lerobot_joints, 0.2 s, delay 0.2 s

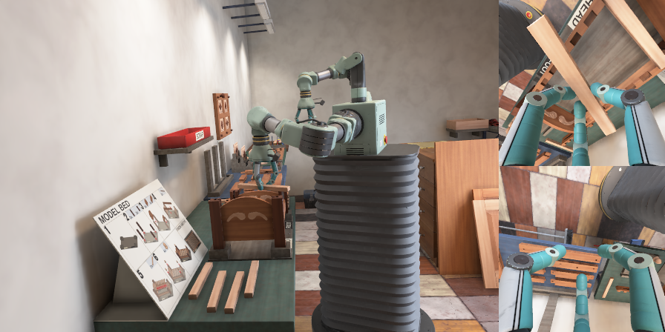R joints -15 132 27 117 -78 93 101, 363 -321 341, 0 0 -100, 0 100 0, 52, tips 0 -34 147, 29 17 147, -30 17 147. L joints 106 96 -92 130 -125 124 81, 283 449 196, 3 -2 -100, 1 100 -2, 21, tips 0 22 147, 12 -11 144, -13 -11 144. Torso joints 351. Base. Camera -304 1671 506, 46 -87 -17, -89 -45 -8
{"right_j1.pos": -14.7, "right_j2.pos": 132.4, "right_j3.pos": 27.4, "right_j4.pos": 117.2, "right_j5.pos": -78.0, "right_j6.pos": 93.3, "right_j7.pos": 100.9, "right_grip.pos": 37, "right_thumb_x.pos": 0.0, "right_thumb_y.pos": -34.1, "right_thumb_z.pos": 146.6, "right_index_x.pos": 29.5, "right_index_y.pos": 16.8, "right_index_z.pos": 146.8, "right_middle_x.pos": -29.5, "right_middle_y.pos": 16.9, "right_middle_z.pos": 146.8, "left_j1.pos": 106.4, "left_j2.pos": 96.1, "left_j3.pos": -92.1, "left_j4.pos": 129.7, "left_j5.pos": -125.3, "left_j6.pos": 123.6, "left_j7.pos": 80.9, "left_grip.pos": 15, "left_thumb_x.pos": 0.0, "left_thumb_y.pos": 22.4, "left_thumb_z.pos": 146.7, "left_index_x.pos": 12.1, "left_index_y.pos": -10.7, "left_index_z.pos": 144.4, "left_middle_x.pos": -12.8, "left_middle_y.pos": -11.0, "left_middle_z.pos": 144.2, "t1.pos": 351.3, "forward.pos": 0.0, "left.pos": 0.0, "turn_left.pos": 0.0}

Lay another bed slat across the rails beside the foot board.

{"right_j1.pos": -14.7, "right_j2.pos": 132.2, "right_j3.pos": 27.4, "right_j4.pos": 117.5, "right_j5.pos": -78.1, "right_j6.pos": 93.1, "right_j7.pos": 101.1, "right_grip.pos": 37, "right_thumb_x.pos": 0.0, "right_thumb_y.pos": -34.3, "right_thumb_z.pos": 146.7, "right_index_x.pos": 29.8, "right_index_y.pos": 16.9, "right_index_z.pos": 146.9, "right_middle_x.pos": -29.9, "right_middle_y.pos": 16.9, "right_middle_z.pos": 146.9, "left_j1.pos": 101.4, "left_j2.pos": 78.8, "left_j3.pos": -100.8, "left_j4.pos": 131.4, "left_j5.pos": -121.5, "left_j6.pos": 103.4, "left_j7.pos": 125.0, "left_grip.pos": 4, "left_thumb_x.pos": 0.0, "left_thumb_y.pos": 11.9, "left_thumb_z.pos": 142.8, "left_index_x.pos": 8.2, "left_index_y.pos": -3.8, "left_index_z.pos": 141.9, "left_middle_x.pos": -9.0, "left_middle_y.pos": -5.7, "left_middle_z.pos": 141.8, "t1.pos": 352.5, "forward.pos": 0.0, "left.pos": 0.0, "turn_left.pos": 0.0}
